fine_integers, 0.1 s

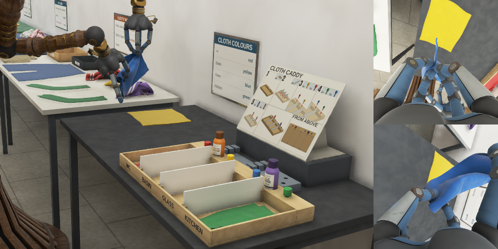R 554 -46 1043, 53 37 -77, 82 -47 34, 0, tips 0 -3 174, 140 0 161, -1 16 178, -140 0 161. L 684 45 1152, 0 -1 -100, 90 -44 0, 0, tips 0 6 176, 23 0 180, 0 -11 177, -20 0 179. Base. Camera -261 -2190 1521, 46 84 -29, 88 -47 3
55412,-4614,104305,-24498,-16107,-10693,0,0,-301,17430,13962,-27,16071,-61,1613,17830,-13993,-2,16054,68385,4544,115208,26645,16561,-52,0,0,606,17617,2334,36,18026,0,-1125,17735,-1959,-29,17909,0,0,0

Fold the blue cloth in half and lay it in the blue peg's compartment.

54023,-4347,104949,-24634,-17009,-9358,0,0,247,17043,14040,-28,16002,-27,601,17279,-13984,-1,16073,67816,5014,114617,26570,16675,-72,0,0,-274,17055,2031,-30,17909,30,290,16862,-1946,-30,17910,9,-25,-1
